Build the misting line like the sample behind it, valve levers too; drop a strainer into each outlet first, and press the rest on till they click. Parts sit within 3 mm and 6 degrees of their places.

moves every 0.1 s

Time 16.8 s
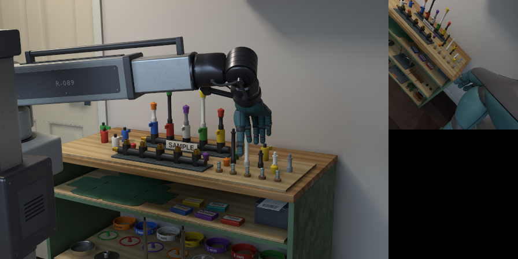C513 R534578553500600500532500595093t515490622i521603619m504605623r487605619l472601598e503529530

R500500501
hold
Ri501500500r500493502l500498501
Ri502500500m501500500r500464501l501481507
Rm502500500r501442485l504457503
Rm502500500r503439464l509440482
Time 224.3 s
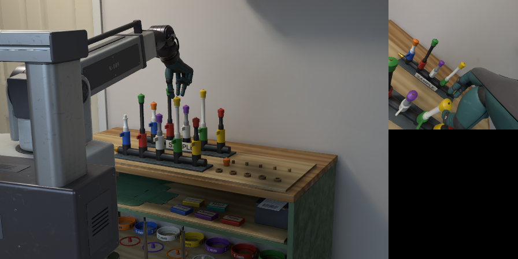C513 R484566686500600502547498588035t515522622i524572623m507573623r492530570l483530562e465520636

R514493499500497500500r500501503
R527506497499495500500r500501503l500501505
R537519496499494500500r500501503l500502504
R542529496500493500500t500501500r499501503l501501502
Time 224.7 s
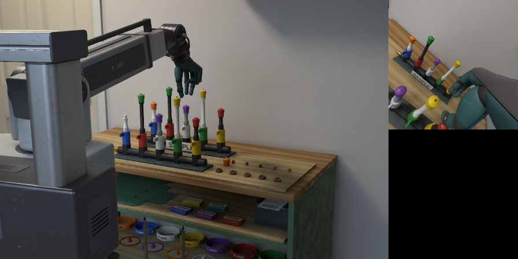C513 R493567685500600501542499591037t515521622i524573623m507573623r492531575l482531568e475521635

R542535496500493500500r499501503l501501502
R540538495500494499500l501501502
R537539495499494499500r500500501
R535541496499494499500
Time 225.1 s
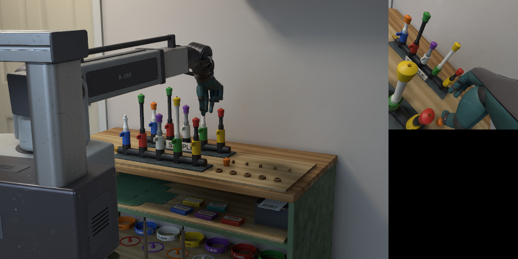C513 R511583683500600501532499595037t515522622i524573623m507573623r491532578l482532570e491534634

R532544497500495499500
R528546497500495500500
R523547497500496500500
R519547498500497499500
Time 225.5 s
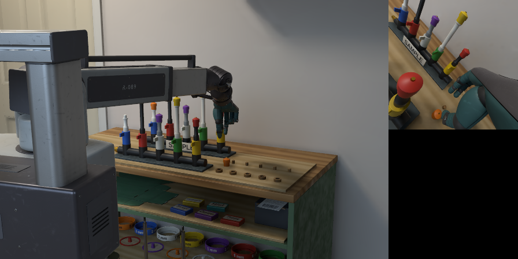C513 R523603682500600500525500597036t515522622i524573623m507573623r491532578l482532570e504551634

R512542499
R506532499
R502517500500500500500
hold
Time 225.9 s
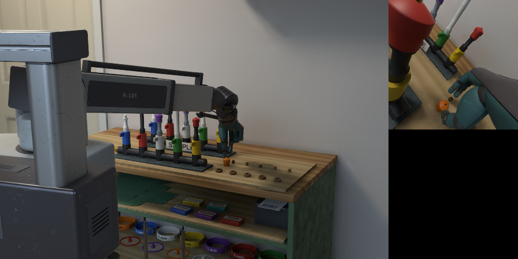C513 R526617681501600500523500597036t515522622i524573623m507573623r491532578l482532570e508563634

R500500500
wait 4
R500500501
hold
hold
hold
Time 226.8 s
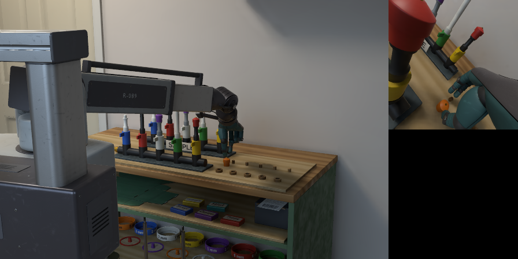C513 R526617681501600500523500597036t515522622i524573623m507573623r491532578l482532570e508563634

R500507500t500504500i500497500m500496500
R500515501t500505500i500495500m500494500
R500516501499500500500t500505500
R500513500t500504500i500495500m500494500
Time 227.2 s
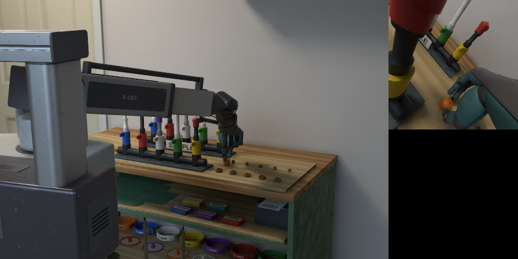C513 R526622681501600500523500597027t515526622i524569623m507568623r491532578l482532570e508567635

R500507500t500504500i500495500m500494500
Rt500504500i500495500m500494500
Rt500499500i500495500m500499500
Ri500495499
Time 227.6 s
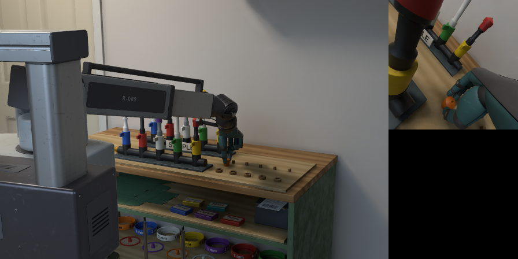C513 R526624681501600499523500597021t515528622i524563623m507564624r491532578l482532570e508568635

Ri500495499
Rt500509498i499498500m499495499
Rt502520494i498494499m499490497r500499496l501499497
Rt502518495m499491497l502499496
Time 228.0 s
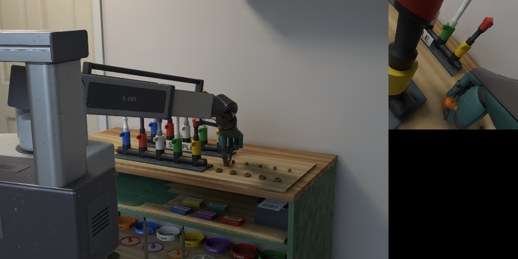C513 R526624681501600499523500597018t515529622i524562623m506563623r491531578l482532570e508568635

Rt502518494i499491498m500490496r500499496
Rt502521492i499489497m500488495r500499496l502499496
Rt502523491m500488494r500499496l501499496
Ri498489497r500499496l501499496
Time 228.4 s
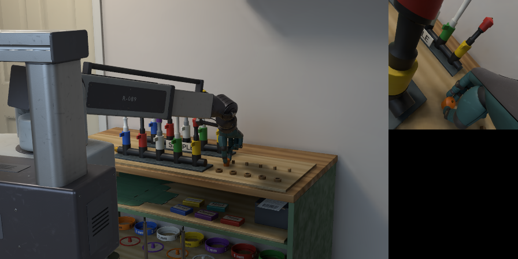C513 R526624681501600499523500597017t515530622i524561623m507562623r492530573l483531564e508568635

Rr500499496l501500496
Rr500499496l501500497
R500499501r500499496l501500497
R500496501r500499496l500500498
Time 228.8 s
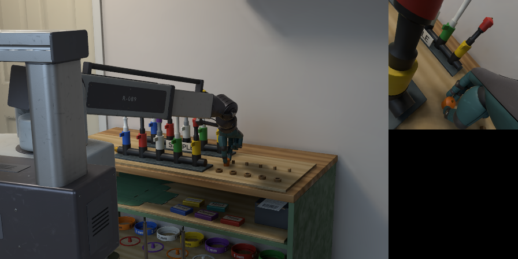C513 R526623681501600499523500597017t515530622i524561623m507562623r492529569l484530559e508568635

R500492501
R497486504r500500496l500501499
R492479508
R484471515
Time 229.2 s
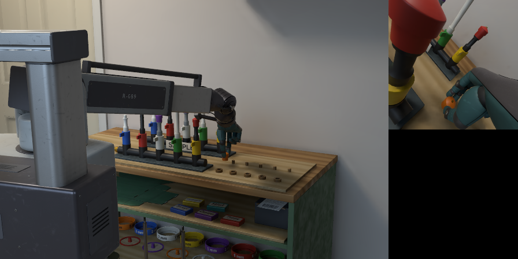C513 R524617683501600499523500597017t515530622i524561623m507562623r492528565l483531557e506563636

R478465521
R473464524
R471464523t503523491i497488497m499486494r500500498
R470465523
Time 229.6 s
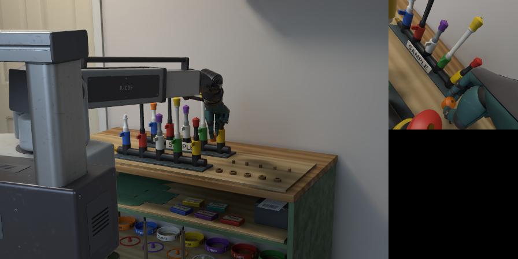C513 R513602692501600499523500597017t516530622i524561623m507562623r492528565l483531557e496550644

R469466523t503526489i497486496m498485493
R468467522t503525490i498488497m499486494l501500500
R466467520t503527488i498487496m499486493
R465468519500499500500t503530486i498485495m500485492
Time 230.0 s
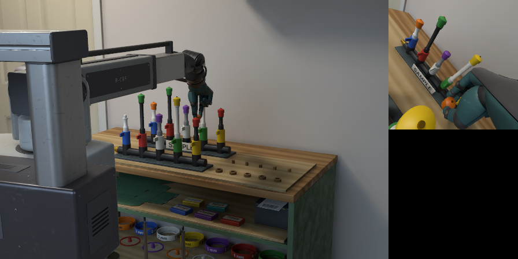C513 R499587701501600499523500597016t516530622i524561623m506562623r492528564l483531556e484537651

R464469518t503531485i497484495m499484492
R462470517
R460471516m498483492
R459473514
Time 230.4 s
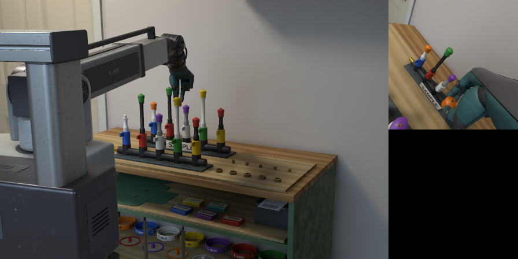C513 R482574708502600499523500597016t516531622i523562623m506562623r492528564l483531556e470526657

R458475512
R456477510
R454480509
R452486507
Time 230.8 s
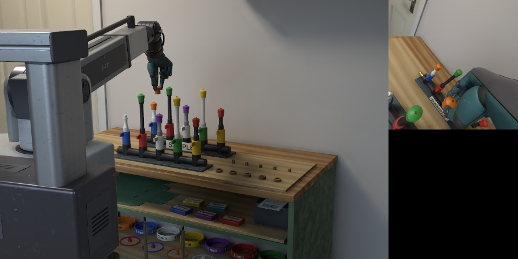C513 R462564712502600500523500597016t516531621i523562623m505562623r492528564l483531556e453518660

R452492505
R452504502t502529487
R455517501
R466531500
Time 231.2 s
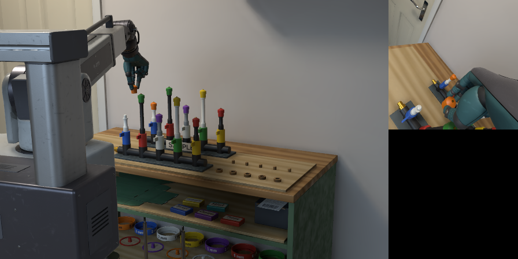C513 R441565713502600500523500597016t516531622i523562623m505562623r492528564l483531556e436519660

R478539500
R488538499t501526488i498484495m501485493
R496530499t501528487m500484492
R500517500t501526488i498485495m500485493
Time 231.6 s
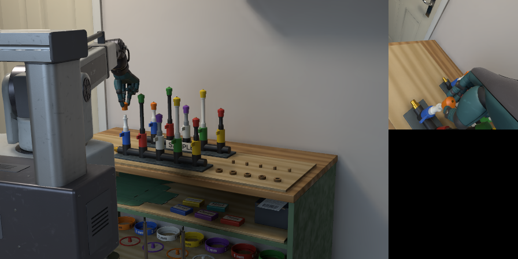C513 R434580712502600500523500597016t515530622i524561623m506562623r492528564l483531556e430532660

Rt500521492i498489497m499488495r500500498
Rt501521492
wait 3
R502500500
hold
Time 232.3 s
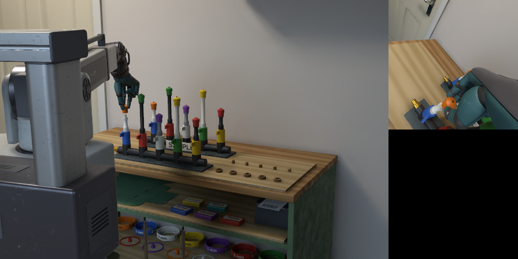C513 R434582712501600500522500597017t514530622i524561623m505562623r492528564l483531556e430533660

R502500500
hold
hold
R501502501500500501500
R501505501501500502500
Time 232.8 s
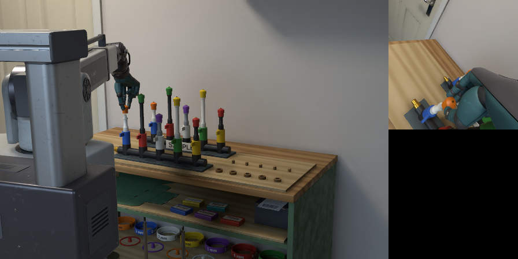C513 R434582712500600500522500597017t514530622i524561623m505562623r492528564l483531556e430533660

R501508501
R501510501
R501511501
R501512500
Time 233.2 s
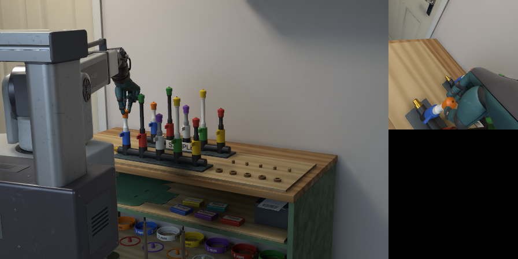C513 R434587713500600501522499597016t514530621i524561623m505562623r492528564l483531556e431537660

R501511500
R502513500t503524490i498487496m500486493
R502513500t504528488i498486496m500485493
Rt505531486i497485495m500484493
hold
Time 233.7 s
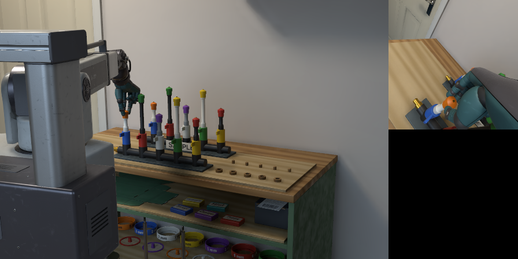C513 R434587712500600501522499597015t514531621i524561623m505562622r492528564l483531556e431538660

R501511501l500500501
Rt503523491i498488497m500488495
R501507500t501508497i500496499m500496498r500500499l500500501
R501503500t500499500i501500500m500501500r500500501l501500500
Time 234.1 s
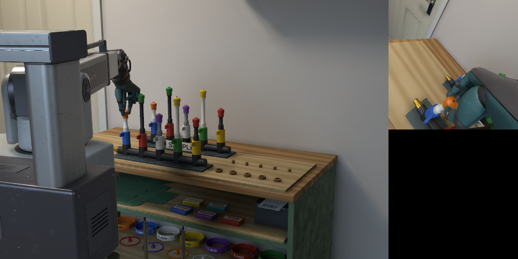C513 R434587713500600501522499597017t514530621i524561623m505562622r493528564l483531556e431538660

R501500501i500501500r500500501
R501498500m500501500r500500499
R501497500t500501500i499501500m500501500r500500499
R502496500t500498500i500503500m500503500
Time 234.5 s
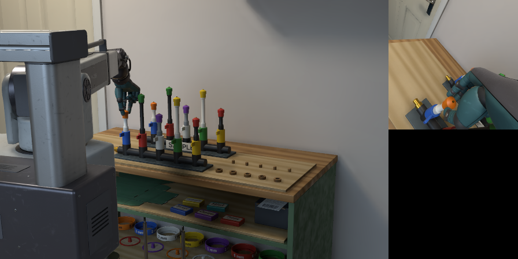C513 R434587713500600501522500597021t514528621i524563623m505564622r493528564l483531556e431537660

R502493500t500494500i500512500m500508500r500500503l500500503
R501490500t501489500i500513499m501511500r499501506l499500509
R501486500t501489501i500513500m501512501l499500507
R500482499i500508500m501509500r499502509l499501509
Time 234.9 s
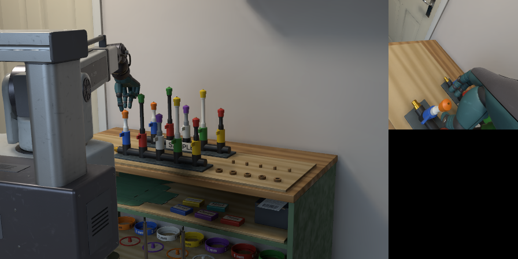C513 R434581713500600501522499597045t515517622i524577623m506577623r492529571l482530563e431534659

R497478493
R492476484r499502506l500502506
R486475473l500501502
R480477465l500501502
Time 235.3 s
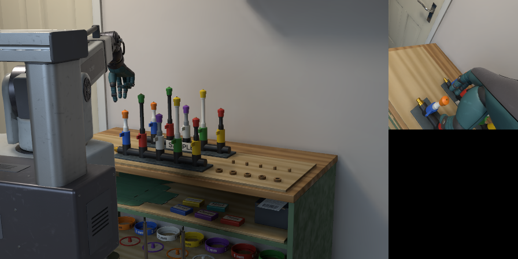C513 R429571704500600501523499597050t515515622i524580623m506580622r491531578l482532569e428525653

R478480461
R478484461
R482494467l501500501
R488503477
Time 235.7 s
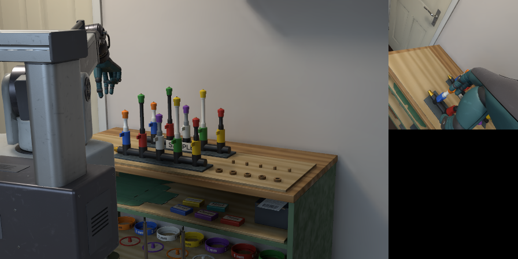C513 R421566688500600501523499597050t515515622i524580623m506580622r491532578l482532570e420521636

R495505489
R499502497
hold
hold
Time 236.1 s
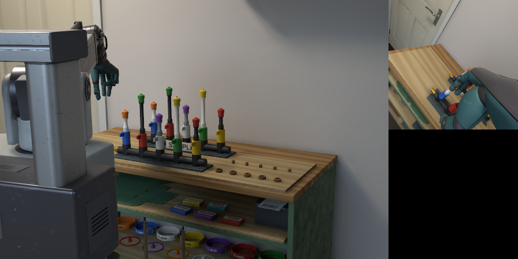C513 R420567686500600501522499597050t515515622i524580623m506580622r491532578l482532570e419521634

hold
hold
hold
hold
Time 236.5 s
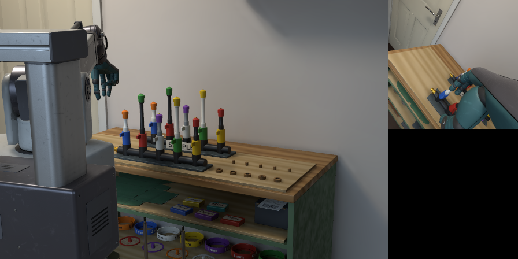C513 R420567686500600501522499597050t515515622i524580623m506580622r491532578l482532570e419521634

hold
hold
hold
hold
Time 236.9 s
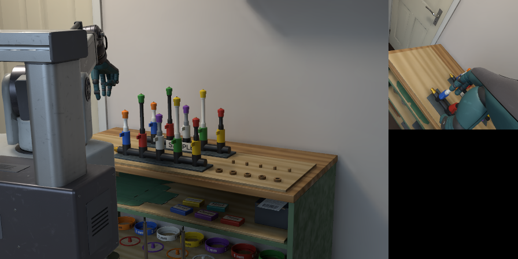C513 R420567686500600501522499597050t515515622i524580623m506580622r491532578l482532570e419521634

done
